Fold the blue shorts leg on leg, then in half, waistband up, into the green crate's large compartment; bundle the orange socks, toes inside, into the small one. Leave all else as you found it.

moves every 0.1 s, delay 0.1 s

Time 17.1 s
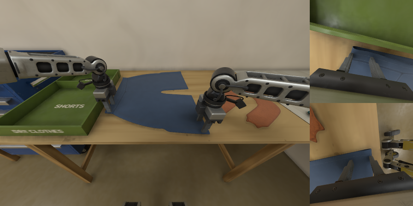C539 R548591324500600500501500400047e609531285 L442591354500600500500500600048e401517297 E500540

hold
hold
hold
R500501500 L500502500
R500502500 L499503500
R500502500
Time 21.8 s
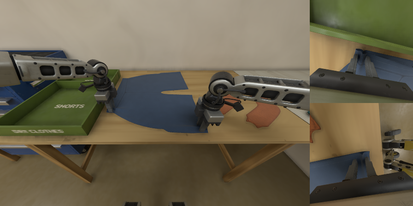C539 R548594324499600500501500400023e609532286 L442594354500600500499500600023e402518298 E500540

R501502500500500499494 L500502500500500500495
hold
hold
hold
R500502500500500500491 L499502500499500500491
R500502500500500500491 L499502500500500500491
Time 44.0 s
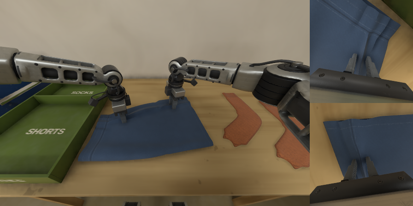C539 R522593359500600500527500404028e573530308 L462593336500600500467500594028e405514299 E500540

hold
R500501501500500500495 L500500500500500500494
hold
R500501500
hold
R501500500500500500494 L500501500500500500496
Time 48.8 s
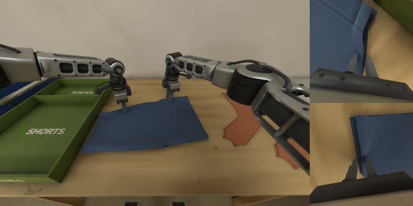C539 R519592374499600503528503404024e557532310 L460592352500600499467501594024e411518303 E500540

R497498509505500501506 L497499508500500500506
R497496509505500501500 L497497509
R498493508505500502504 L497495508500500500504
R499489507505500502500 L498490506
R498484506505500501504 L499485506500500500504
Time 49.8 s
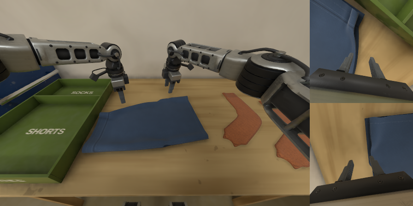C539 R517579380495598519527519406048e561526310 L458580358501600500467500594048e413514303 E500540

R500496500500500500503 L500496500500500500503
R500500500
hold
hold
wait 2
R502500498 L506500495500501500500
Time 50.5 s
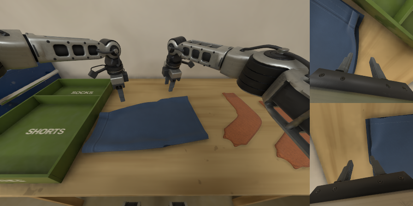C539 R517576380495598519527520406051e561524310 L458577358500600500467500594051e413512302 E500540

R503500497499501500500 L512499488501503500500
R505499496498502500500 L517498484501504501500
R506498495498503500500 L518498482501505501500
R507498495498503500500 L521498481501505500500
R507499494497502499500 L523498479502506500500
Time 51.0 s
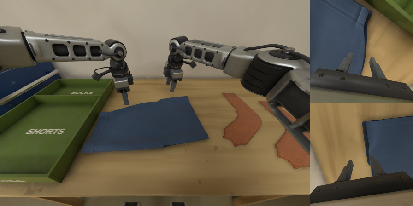C539 R520576378495598517524518405051e563524310 L465577351499600501473498596051e413510302 E500540

R507499493497502499500 L526498477502507500500
R508499493497503500497 L529498476501507500500
R509498493497503500497 L531497475501507500500
R509498492496503499500 L533498474502507500500e517489502
R509498492496503499500 L534498474502508500500
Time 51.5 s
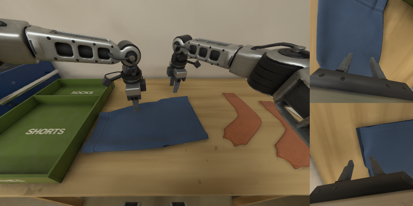C539 R523575375496599512520513403048e566523309 L478576339500600504484496599051e417507302 E500540

R509499492496503499500 L535498475501508501500
R510499491496504500500 L537498475501507500500
R510499491496504500500 L538497475501506500500
R510498491496503499500 L538497476
R509498492496503499500 L538498478
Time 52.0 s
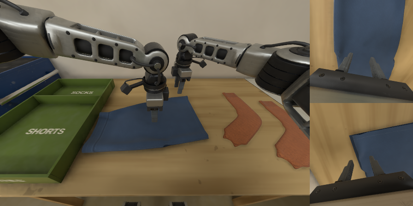C539 R529574370498600504513505401048e570523308 L500574324499600508498492600051e430503304 E500540

R509498492496504499500 L537499479
R509498492497503500500 L537498480
R508498492497503500500 L536498481
R508498493497503499500 L536498483
R507499493497503499500 L533499485
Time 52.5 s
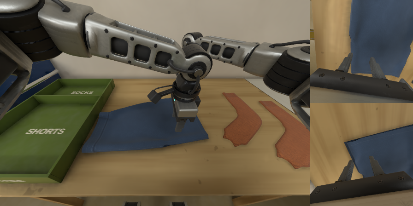C539 R534573366499600498507498400048e574522307 L520573313499600508498492600051e448502305 E500540

R507499493497502500500 L530499486
R507499494497502500500 L528499488
R506499495498502500500 L526499490e524499493
R505499496498502499500 L522499492
R504499497498502499500 L518499493
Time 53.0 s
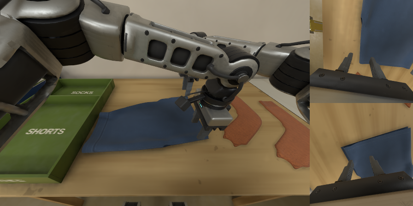C539 R537573363500600494503494400048e577522306 L534573307499600507498493600051e464502302 E500540

R502500498 L511500496
hold
L500500500
hold
hold
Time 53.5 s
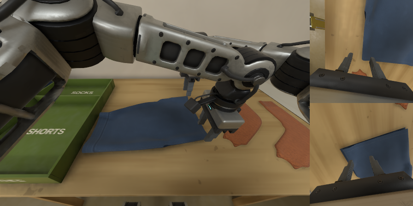C539 R538573362500600492502492400048e578522306 L539573305500600507498493600051e468503300 E500540

hold
B499500497
B499500489
B500500477
R501500500 L501500500 B500500465
B500500454
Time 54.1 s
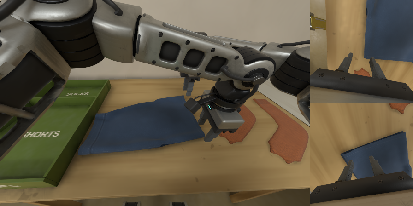C539 R538573362500600492502492400048e576522307 L539573305500600507498493600051e467503300 E500540

R501499499 L501500499 B500500445
R501499500 B500500436
R501500500 B500500430
B500500425
B500500422
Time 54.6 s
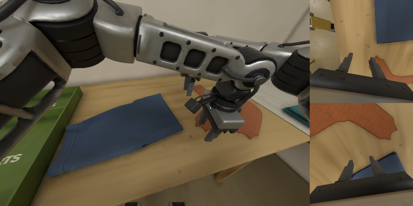C539 R538573362500600492502492400048e575522308 L539573305500600507498493600051e466503299 E500540

B500500421
R501500500 B500500423
B500500427
R500500500 B500500432
R499500500 B500500438
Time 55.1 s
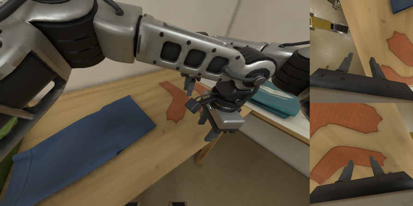C539 R539573362500600492502492400048e576522308 L539573305499600507498492600051e467503299 E500540

B500500447
R499500500 B500500457
B500500468
R499500500 B500500480
B499500492
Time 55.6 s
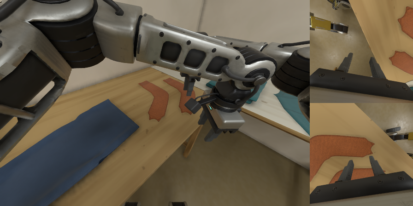C539 R538573362500600492502492400048e577522306 L539573305499600508498492600051e468503300 E500540

R498500501 L499500500 B493500499
L499500500 B481500501
R500499499 B468500500
B455500500
B446500500
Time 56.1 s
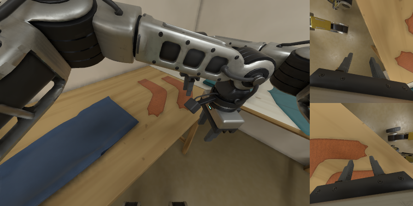C540 R538573362500600492502492400048e577522306 L539573305500600507498493600051e468503300 E500540

B440500500
B437500500
B438500501
B442500501
B449500501
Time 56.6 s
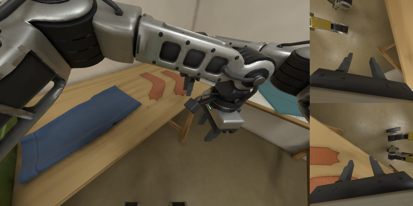C539 R538573362500600492502492400048e577522309 L539573305500600508498492600051e468503304 E500540

B458500500
B470500500
B483500500
L500501502500500500500 B495500502
B501500509
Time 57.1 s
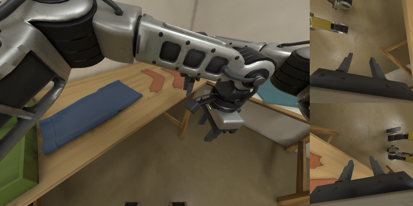C539 R538573362500600492502492400048e577522306 L539573305500600508498492600051e468503301 E500540

L500500501 B501500520
R499500500 B500500532
L499499499 B499500543
R498500500 B499500553
B499500561
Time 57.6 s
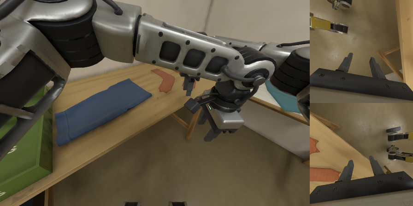C539 R538573362500600492502492400048e579522304 L539573305500600508498492600051e470503301 E500540

L499500500 B500500567
B500500572
B500500577
R499500500 L500500500 B500500579
B500500579
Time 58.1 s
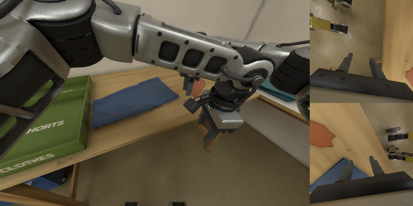C539 R538573362500600492502492400048e579522304 L538573305500600508498492600051e470503301 E500540

B500500578
B500500575
B500500570
B500500563
R501500500 B500500555
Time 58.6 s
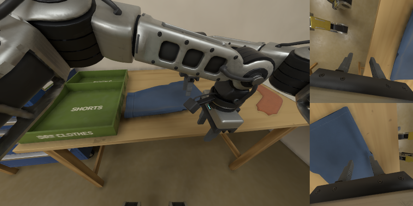C539 R537573362501600492502492400048e579522304 L538573305500600508498492600051e470503301 E500540

B500500547
B500500537
R501500500 L501500500 B500500526
B500500514
R502500500 L501500499 B503500504
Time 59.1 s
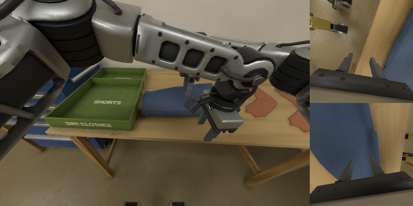C539 R538573362501600492502492400048e578522306 L539573305500600508498492600051e469503300 E500540

B513500500
B528500499
B542500500
R500501501 B552500500
B558500500
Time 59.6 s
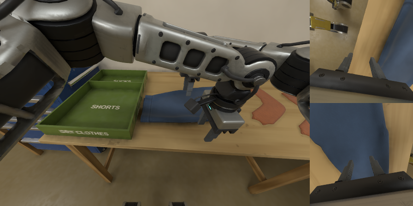C539 R538573362500600492502492400048e577522303 L539573305500600508498492600051e468503297 E500540

B558500500
B553500500
B544500500
B532500500
B516500500
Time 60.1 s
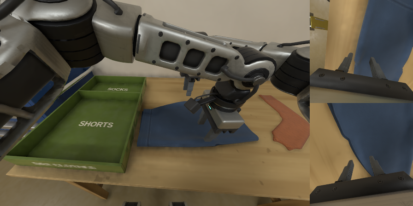C540 R538573362500600492502492400048e577522304 L539573305500600508498492600051e468503298 E500540

hold
hold
hold
hold
hold
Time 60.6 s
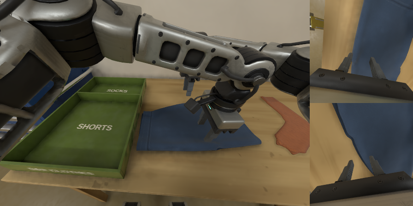C539 R538573362500600492502492400048e577522306 L539573305500600508498492600051e468503300 E500540

hold
R501504500 L501504499
R502507499500499500500 L501507498
R503511499500498500500 L501511497
R503512499500498500500 L501512497
R503515498500498500500 L502514496500501500500
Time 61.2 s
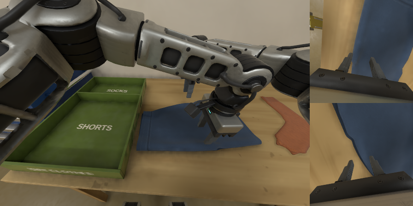C539 R539576361500600492503492400048e579523306 L539576304500600508498492600051e469504300 E500540

R503516498500498500500 L502516496
R503517499500498500500 L501517497499501500500
R503517500500498500500 L501517498
R501517500500498500500 L501517499
R500516500 L500516499
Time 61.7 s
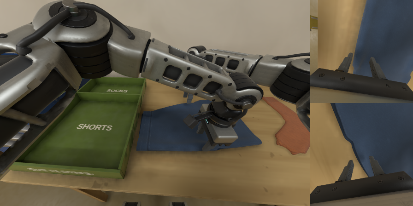C539 R540585361501600492507492401048e580527305 L540585303500600507499493600051e471508301 E500540

R500516499500499500500 L500515500
R500514500 L500514500
R500511500 L500511500
R500509500 L500509500
R500505500 L500505500
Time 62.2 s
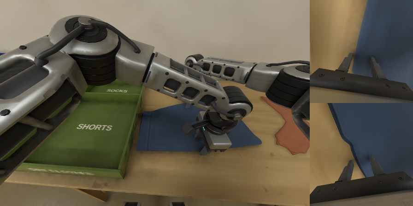C539 R540592361501600492508492401048e580531306 L540592303500600507499493600051e472512302 E500540

hold
R500500500
hold
L500500500
R500501500 L500501500
R500502500 L500503500
R500503500 L500503500
R500503500 L500503500
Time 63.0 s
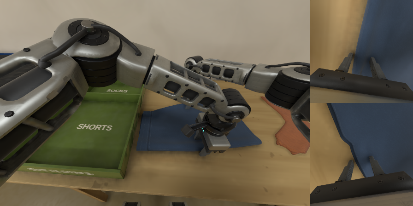C539 R540593361501600492508492401048e580532306 L540594303500600507499493600051e473513302 E500540

R500502500
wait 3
R500501500
R500501500500500500495 L500501501500500500495
R500501499 L500501502
R500501498500500500496 L500501502500500500495
